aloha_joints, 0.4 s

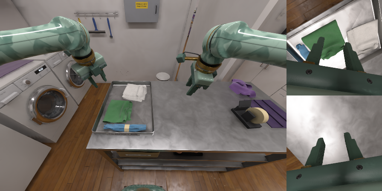R joints 114 49 -93 115 124 -106 20, 486 -206 198, 23 1 -97, 95 -19 23, 41. L joints 115 44 -95 104 124 -104 -38, 529 206 202, 23 0 -97, 74 -65 18, 41. Torso joints 299. Base. Head 0 45. Camera 163 0 477, 71 0 -71, 0 -100 0
[2.004, 0.774, -1.662, 1.811, 2.160, -1.817, -0.670, 0.37, 1.997, 0.856, -1.631, 2.002, 2.167, -1.845, 0.352, 0.37, 0.299, 0.000, 0.000, 0.000, 0.000, 0.786]

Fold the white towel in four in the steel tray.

[2.003, 0.774, -1.662, 1.812, 2.159, -1.817, -0.671, 0.37, 1.967, 0.717, -1.674, 1.907, 2.087, -1.769, 0.587, 0.35, 0.299, 0.000, 0.000, 0.000, -0.001, 0.786]
